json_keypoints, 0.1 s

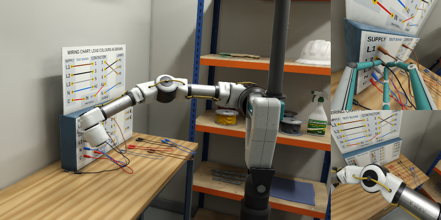R 757 -184 1032, 37 -89 -28, -93 -32 -20, 12, tips 0 -21 199, 6 4 198, -7 6 199. Base. Camera 269 1229 1525, 10 -97 -24, -99 -11 5
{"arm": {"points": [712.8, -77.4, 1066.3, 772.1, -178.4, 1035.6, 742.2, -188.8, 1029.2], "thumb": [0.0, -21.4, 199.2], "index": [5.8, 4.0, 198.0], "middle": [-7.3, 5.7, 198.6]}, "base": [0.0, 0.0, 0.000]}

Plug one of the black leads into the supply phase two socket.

{"arm": {"points": [727.2, -80.4, 1067.0, 781.0, -183.3, 1035.1, 762.5, -189.8, 1031.1], "thumb": [0.0, -19.4, 199.2], "index": [0.4, 0.2, 196.0], "middle": [-0.7, 0.4, 196.1]}, "base": [0.1, -0.1, 0.000]}
